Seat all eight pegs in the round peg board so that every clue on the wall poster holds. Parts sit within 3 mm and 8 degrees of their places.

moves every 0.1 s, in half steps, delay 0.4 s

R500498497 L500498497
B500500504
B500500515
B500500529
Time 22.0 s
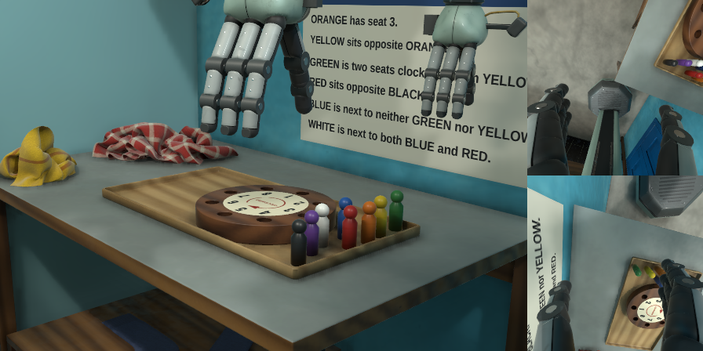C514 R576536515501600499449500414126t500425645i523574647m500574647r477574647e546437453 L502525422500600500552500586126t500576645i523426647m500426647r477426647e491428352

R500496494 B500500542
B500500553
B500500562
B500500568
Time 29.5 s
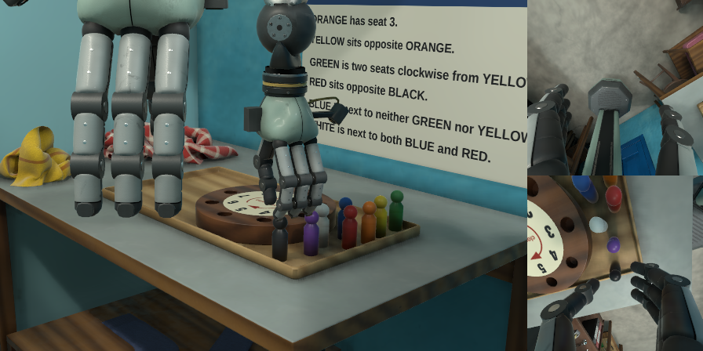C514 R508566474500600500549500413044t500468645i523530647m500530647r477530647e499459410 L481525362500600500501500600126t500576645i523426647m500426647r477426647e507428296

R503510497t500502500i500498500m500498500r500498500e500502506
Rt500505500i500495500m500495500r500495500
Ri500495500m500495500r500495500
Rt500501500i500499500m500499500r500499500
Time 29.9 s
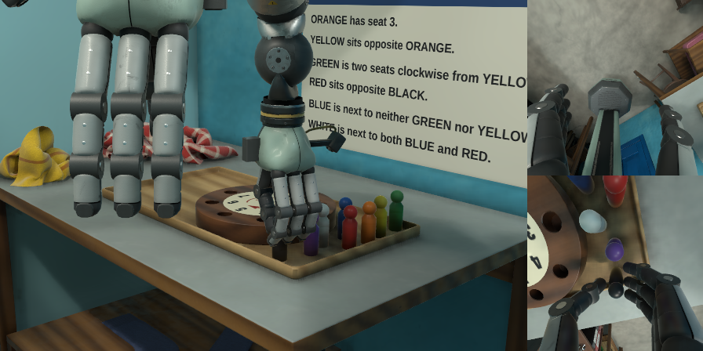C514 R508576475500600500549500413026t500477645i523521647m500521647r477521647e498466412 L481525362500600500501500600126t500576645i523426647m500426647r477426647e507428296

Rt500504499i500498499m500498499r500498499
R501494499
R501486499t500505498i500498499m500496499r500498499
R503468497t500504499
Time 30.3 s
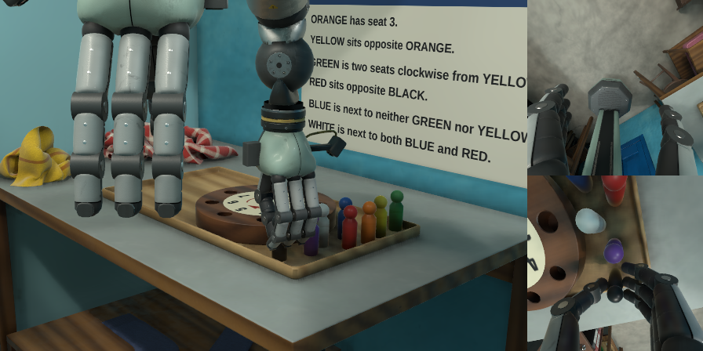C514 R508577475500600500549500413020t500480645i523517647m500518647r477517647e498466412 L481525362500600500501500600126t500576645i523426647m500426647r477426647e507428296

R503450500
R507434510500496500500
R512428525500492500500
R523454551500490500500i500499500r500499500
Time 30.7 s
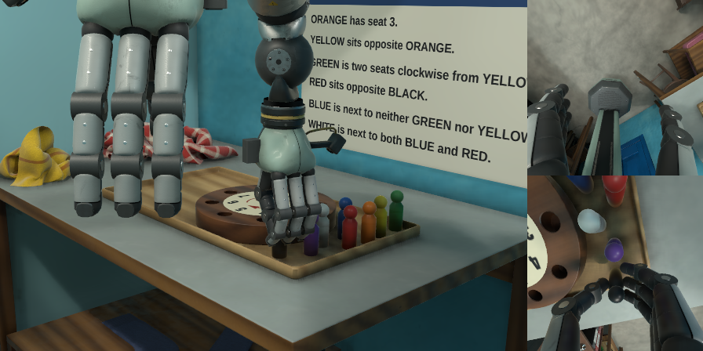C514 R508575475500600500549500413019t500482644i523516646m500518647r477516646e498465412 L481525362500600500501500600126t500576645i523426647m500426647r477426647e507428296

R533486574499490499500m500495498
R537504583499492499500
R538510586500492500500
R537510583501490501500
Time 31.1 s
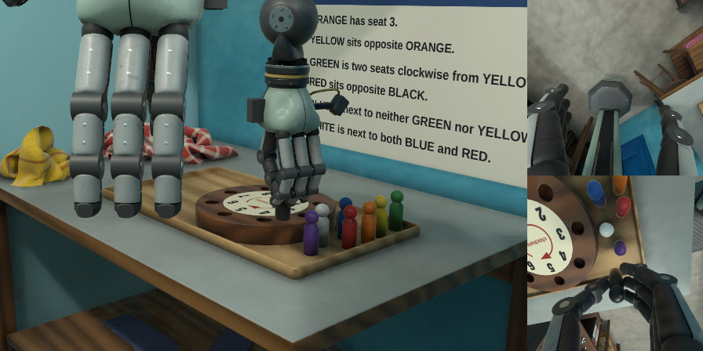C514 R509561479500600501552501415018t500483644i523515646m500519647r477515646e499457412 L481525362500600500501500600126t500576645i523426647m500426647r477426647e507428296

R536508579501490501500
R534508572501492501500e524508577
R530506565501492501500e530488574
R523504549e526486557
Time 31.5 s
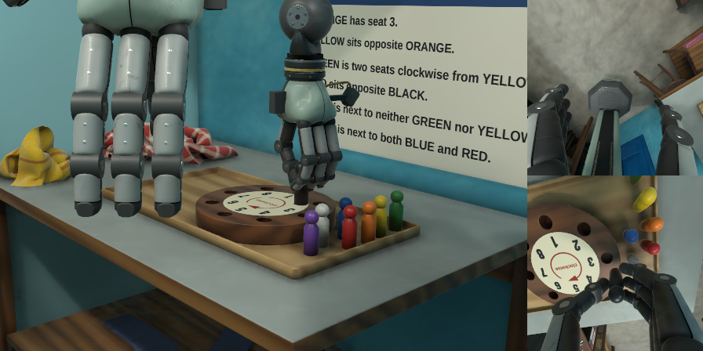C514 R517563497500600500558499418018t500483644i523515646m500518647r477515646e500460430 L481525363500600500501500600126t500576645i523426647m500426647r477426647e507428296

R515502530e517500535
R508500512
hold
R501496499
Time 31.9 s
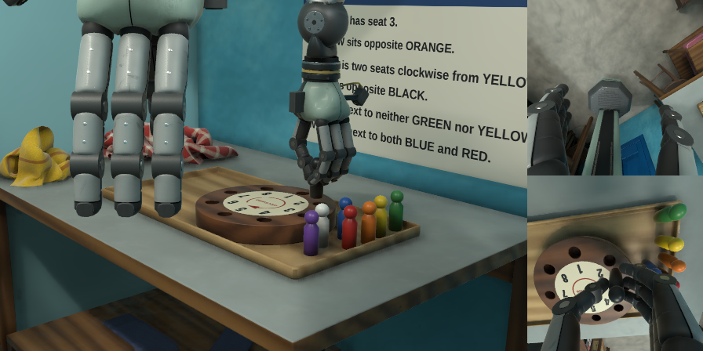C514 R524565513500600500563500422018t500483644i523515646m500518647r477515646e506461448 L481525362500600500501500600126t500576645i523426647m500426647r477426647e507428296

hold
hold
hold
hold
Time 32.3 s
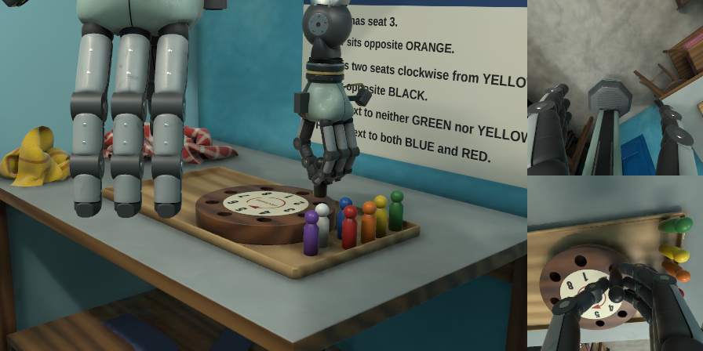C514 R525565516500600500563500422018t500483644i523515646m500518647r477515646e508460452 L481525362500600500501500600126t500576645i523426647m500426647r477426647e507428296

hold
R501512499
R500524500
R503524500
R501516499
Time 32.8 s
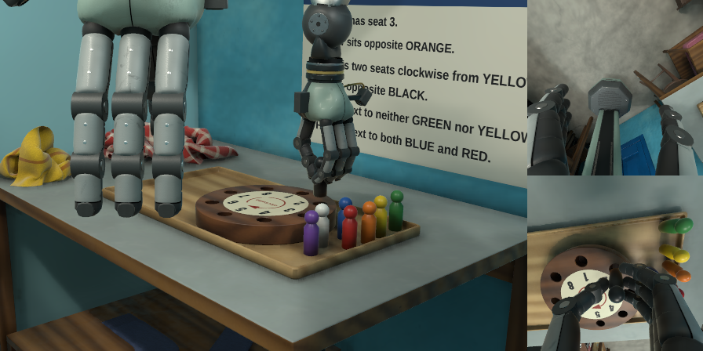C514 R525565516500600500563500422018t500483644i523515646m500518647r477515646e508460452 L481525362500600500501500600126t500576645i523426647m500426647r477426647e507428296

R501514499
R501516499
R501514499
R501508499
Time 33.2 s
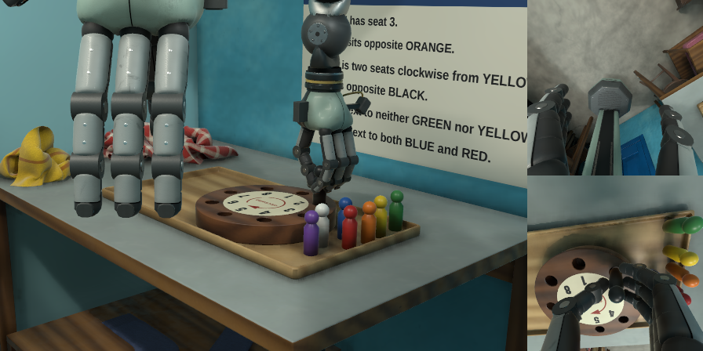C514 R525569516500600500563500422018t500483644i523515646m500518647r477515646e508463453 L481525362500600500501500600126t500576645i523426647m500426647r477426647e507428296

R501502499
hold
hold
R501500499t500502499m500496499
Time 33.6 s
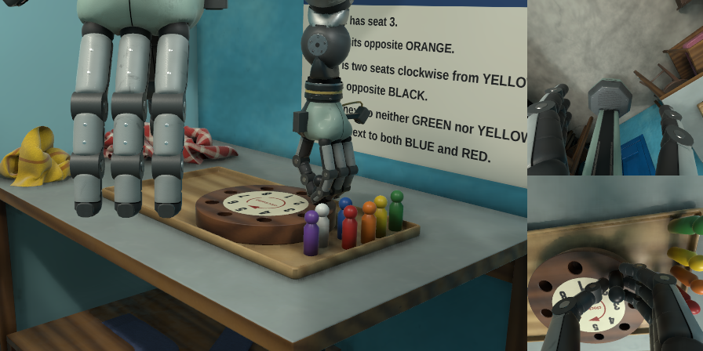C514 R525573517500600500563500422018t500483644i523515646m500518646r477515646e509465454 L481525362500600500501500600126t500576645i523426647m500426647r477426647e507428296

R501502499t500501500m500499500
Rt500499500m500501500
Ri500501500r500501500
Rt500499500i500502500m500501500r500502500
Rt500498500m500501500
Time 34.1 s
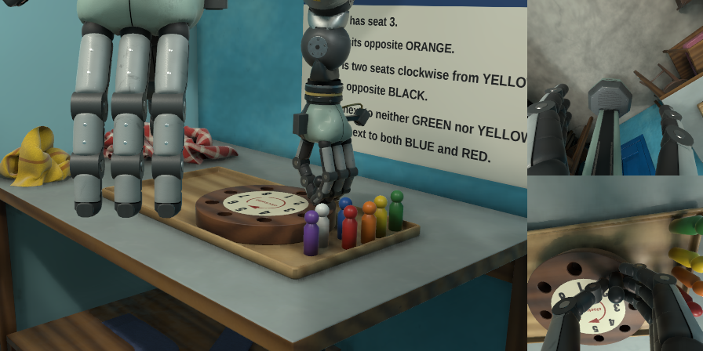C514 R525574517500600500563500422018t500483644i523515646m500518646r477515646e509466454 L481525362500600500501500600126t500576645i523426647m500426647r477426647e507428296

Rt500497500i500504500m500503500r500504500
Rt500493500i500508500m500507500r500508500
Rt500490500i500511501m500510500r500511501
R503480497t500489500i500512501m500510500r500512501
R503454497m500506500
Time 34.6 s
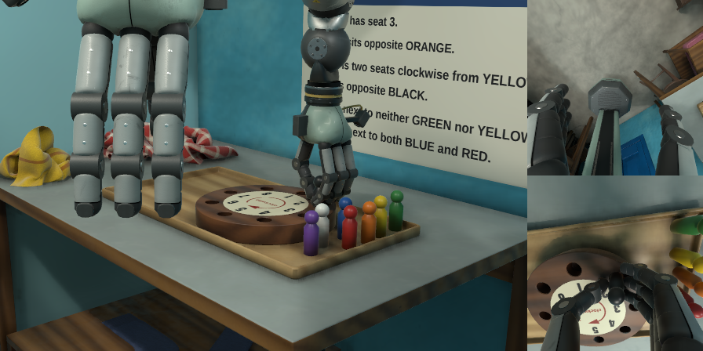C514 R525574517500600500563500422021t500481645i523516646m500520647r477516646e509466454 L481525362500600500501500600126t500576645i523426647m500426647r477426647e507428296

R521440492500496500500
R550438484499492499500t500497500
R574458478500488500500e501476499
R589486474500488500500i500501500r500501500e512478516
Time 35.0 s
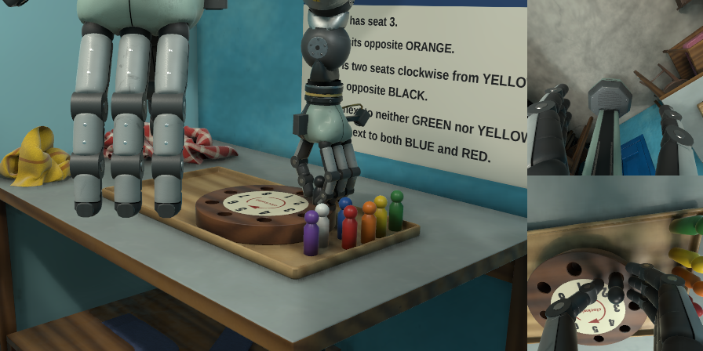C514 R525573517500600500563500422038t500473645i523526646m500529647r477526646e509465454 L481525362500600500501500600126t500576645i523426647m500426647r477426647e507428296

R594506472500488500500e514494523
R585512472500488500500e509510519
R566512479501488499500
R546508485499490499500
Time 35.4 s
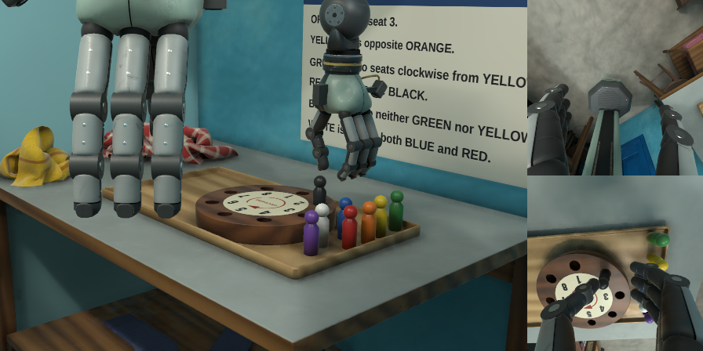C514 R534561514500600500567500426046t500468645i523530647m500531647r477530647e508459452 L481525362500600500501500600126t500576645i523426647m500426647r477426647e507428296

R525502490499492499500
hold
hold
hold
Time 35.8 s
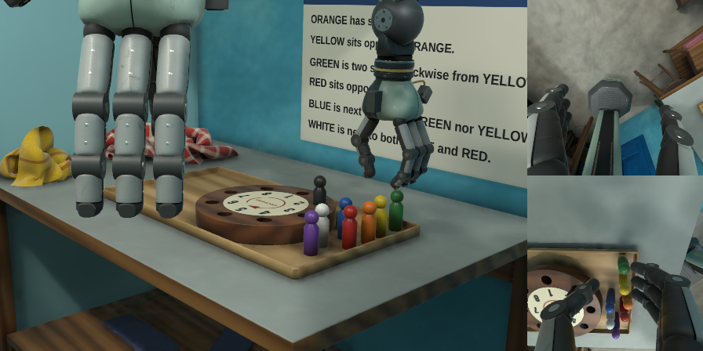C514 R551564509500600501574501432046t500468645i523531647m500531647r477531647e511459457 L481525363500600500501500600126t500576645i523426647m500426647r477426647e507428296

hold
hold
R503514500t500503500i500497500m500496500r500497500
R503532500t500507500i500493500m500493500r500493500
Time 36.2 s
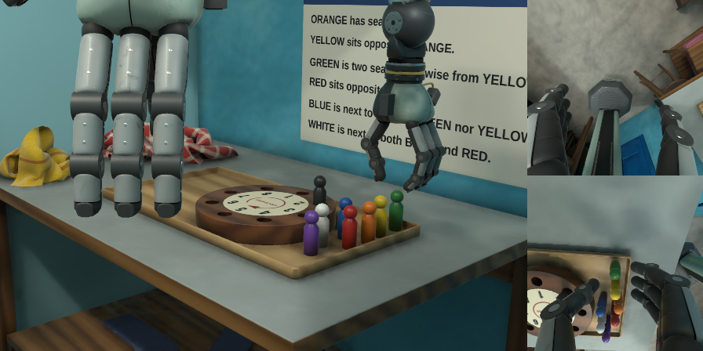C514 R554564508500600500576500435046t500468645i523531647m500531647r477531647e511460458 L481525362500600500501500600126t500576645i523426647m500426647r477426647e507428296

R501544499t500510500i500490500m500490500r500490500
R501548499t500512500i500488500m500489500r500488500
R501538499t500503500i500499500m500499500r500499500
R501524499t500504499i500498499m500497499r500498499
R501510499t500501500i500499500m500498500r500499500
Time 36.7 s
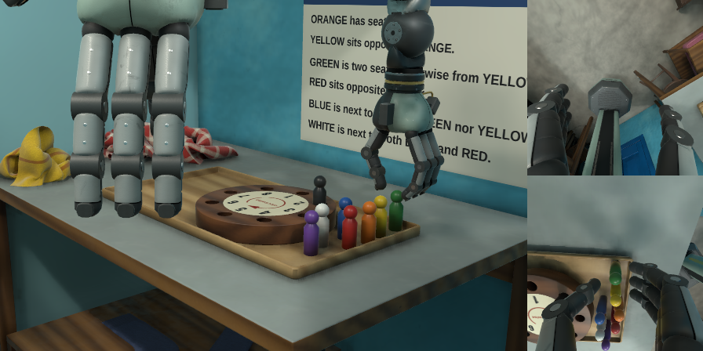C514 R554569508500600500576500435039t500471645i523527647m500527647r477527647e512463459 L481525362500600500501500600126t500576645i523426647m500426647r477426647e507428296

Rt500504500i500495500m500495500r500495500
hold
Rt500502500i500499500m500499500r500499500
Rt500503499i500499499m500498499r500499499
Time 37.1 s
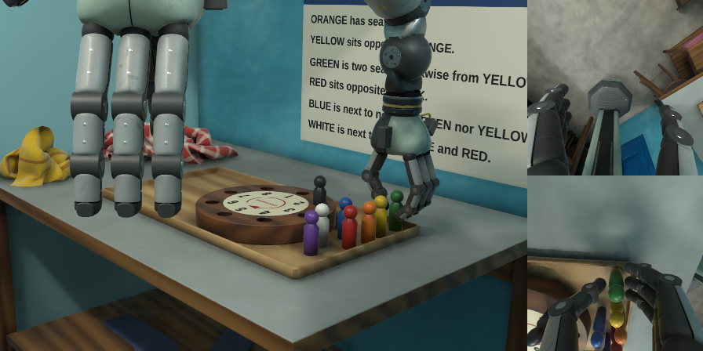C514 R554577508500600500576500435026t500478644i523521646m500521646r477521646e512468460 L481525362500600500501500600126t500576645i523426647m500426647r477426647e507428296

R501492499t500504499m500497499
R503484497i500498500r500498500
R503464497
R499446501501498501500i500499500m500496499r500499500
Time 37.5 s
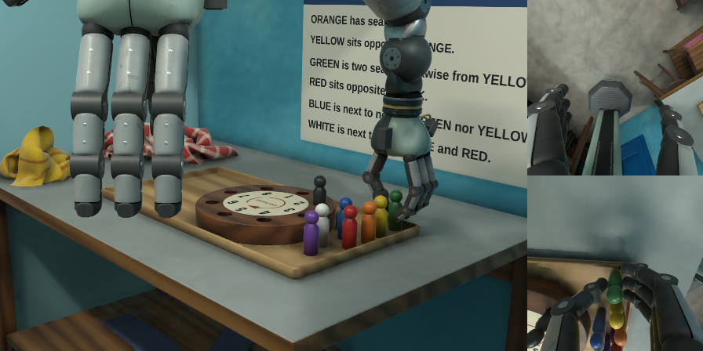C514 R554577508500600500576500435021t500480645i523517646m500518647r477517646e512468460 L481525362500600500501500600126t500576645i523426647m500426647r477426647e507428296

R479436514501486501500t500503499i500499500r500499500
R457436529500472500500m500495499
R432458544499466499500
R420486554500466500500
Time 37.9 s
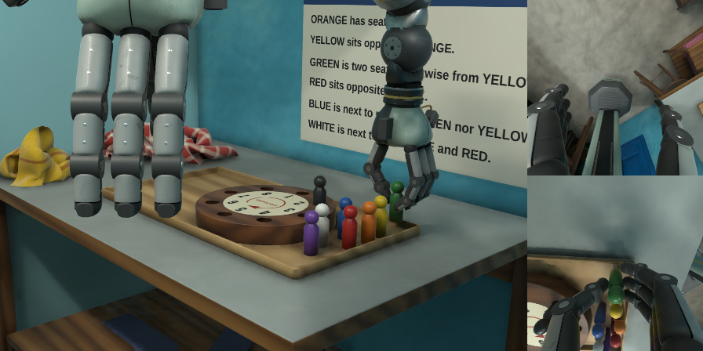C514 R554572508500600500576500435019t500482644i523516646m500518647r477516646e512466460 L481525362500600500501500600126t500576645i523426647m500426647r477426647e507428296

R413502559500466500500i500499500r500499500
R415508557500466500500
R423510551501466501500
R432512544501470501500
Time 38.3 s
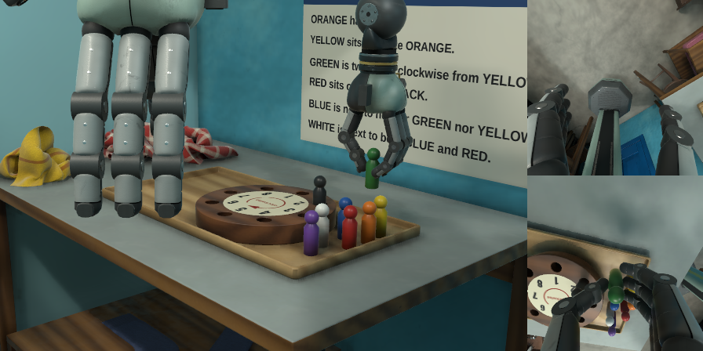C514 R543561516500600500588500452019t500482644i523516646m500518647r477516646e511460457 L481525362500600500501500600126t500576645i523426647m500426647r477426647e507428296

R453516530501482501500
R474516517
R490510507
R499500501
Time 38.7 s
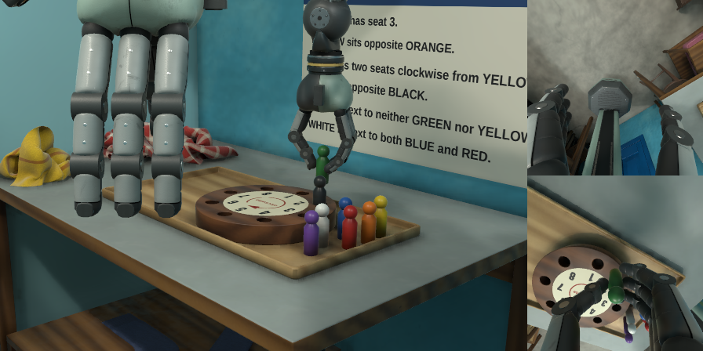C514 R524564529501600500597499476019t500482644i523515646m500518647r477515646e513462461 L481525363500600500501500600126t500576645i523426647m500426647r477426647e507428296

hold
hold
hold
hold
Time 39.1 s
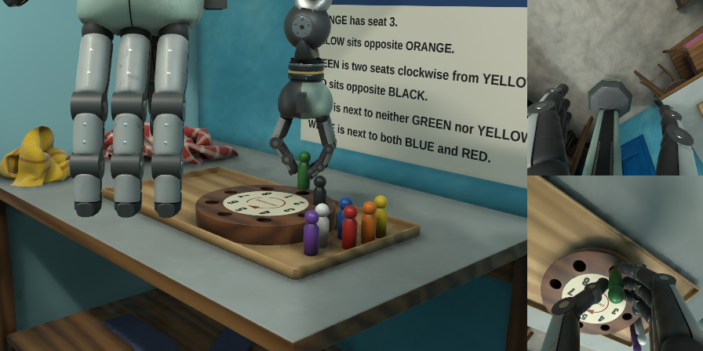C514 R519567532501600500598499481018t500482644i523515646m500518647r477515646e515465464 L481525362500600500501500600126t500576645i523426647m500426647r477426647e507428295

hold
R503506497
R503512497
R501514499
R501512499
R503514497
